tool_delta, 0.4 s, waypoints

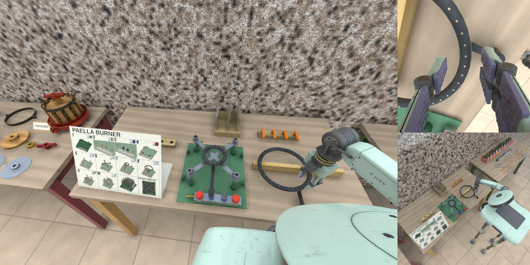R 413 660 359, -1 100 1, 30 1 -95, 42. Base. Camera 785, -2 72 70, 100 3 0

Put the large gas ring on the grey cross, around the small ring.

R493502554498501503500 B500500500
